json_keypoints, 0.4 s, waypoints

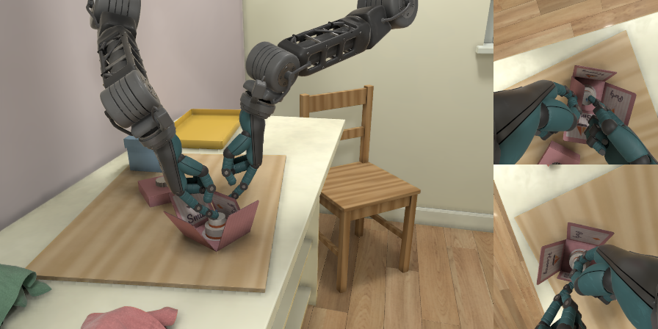R 374 -53 112, -45 80 -38, 19 -33 -92, 0, tips 33 78 94, 28 108 122, 5 40 64, -10 38 59. L 355 -72 126, 12 -86 -49, 7 -48 87, 0, tips 32 -78 94, 29 -109 122, 5 -40 64, -10 -38 58. Base. Camera 1108 81 448, -92 -11 -38, -10 99 -4
{"right": {"points": [428.4, -149.8, 158.3, 371.9, -50.0, 121.6, 375.7, -56.7, 103.1], "thumb": [33.0, 77.8, 94.4], "index": [28.2, 108.4, 122.2], "middle": [5.1, 40.3, 64.3], "ring": [-9.7, 37.6, 59.0]}, "left": {"points": [339.9, 31.1, 184.6, 355.5, -77.2, 134.5, 354.0, -67.5, 117.1], "thumb": [32.4, -77.9, 94.1], "index": [29.1, -109.3, 121.7], "middle": [5.2, -40.1, 63.9], "ring": [-10.1, -37.6, 58.5]}, "base": [0.0, 0.0, 0.000]}

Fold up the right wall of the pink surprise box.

{"right": {"points": [427.6, -150.5, 156.6, 371.0, -50.7, 119.9, 374.8, -57.4, 101.4], "thumb": [32.5, 78.0, 94.8], "index": [30.4, 118.5, 117.1], "ring": [-9.7, 37.6, 58.9]}, "left": {"points": [340.3, 30.5, 182.4, 356.0, -77.8, 132.1, 354.6, -68.1, 114.7], "thumb": [33.2, -78.0, 94.5], "index": [29.6, -110.1, 121.7], "middle": [5.2, -40.1, 64.3], "ring": [-10.2, -37.7, 59.3]}, "base": [-0.1, 0.0, 0.000]}
